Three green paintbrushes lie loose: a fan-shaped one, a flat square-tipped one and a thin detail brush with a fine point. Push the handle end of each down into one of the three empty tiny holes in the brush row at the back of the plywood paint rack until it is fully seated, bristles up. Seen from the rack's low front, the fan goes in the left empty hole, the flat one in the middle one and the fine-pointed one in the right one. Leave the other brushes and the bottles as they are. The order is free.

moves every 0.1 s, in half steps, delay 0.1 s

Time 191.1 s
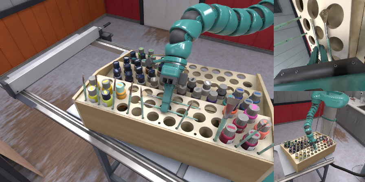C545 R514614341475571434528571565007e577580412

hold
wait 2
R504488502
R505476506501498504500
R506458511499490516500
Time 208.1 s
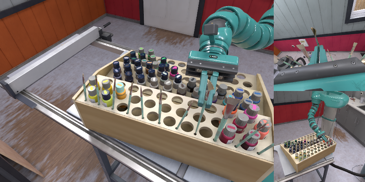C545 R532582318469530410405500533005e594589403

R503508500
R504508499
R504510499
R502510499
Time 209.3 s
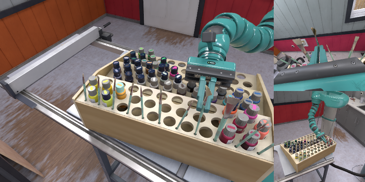C545 R533587319469529409405500533005e595593403

R503544500
R502542499
R502534499
R503524498
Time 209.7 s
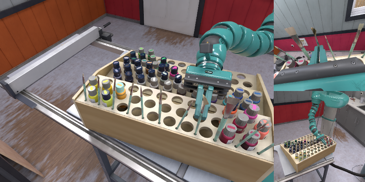C545 R533594319469529409405500533005e596598403

hold
R503512498
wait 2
R502506499503500498510
R502500496
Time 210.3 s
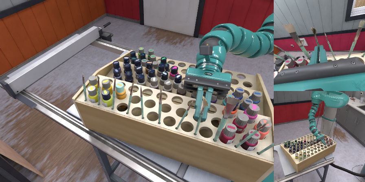C545 R533595319468528409405499533005e597599403

hold
R504498499
R506496508
R509490518
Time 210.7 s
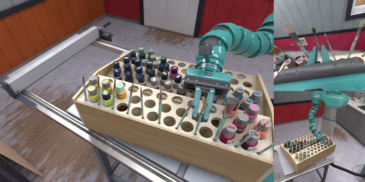C545 R533595319469529410406500533015e597599403

R516482533
R518468546
R523450558
R522440564
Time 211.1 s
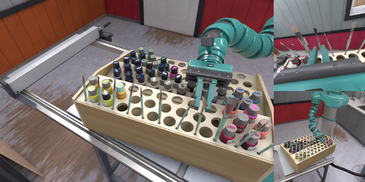C545 R535592326469530410406500533015e600600404

R520444555
R516448543
R511460530
R508474519
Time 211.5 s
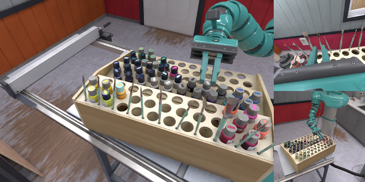C545 R539580338469529410406500533015e601596407

R506488508
hold
hold
hold
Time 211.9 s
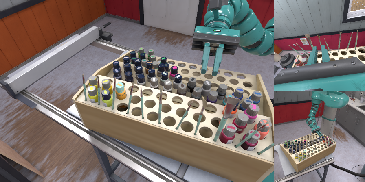C545 R540577340469529410406500533015e601595408

hold
hold
hold
hold
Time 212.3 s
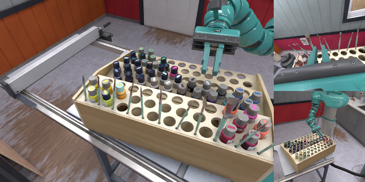C545 R540577340469530410406500533015e600595408

hold
hold
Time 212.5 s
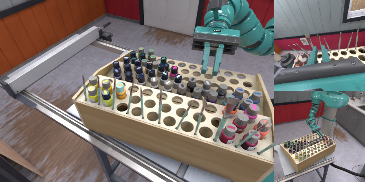C545 R540577340469530410406500533015e600595408

R502498499
done
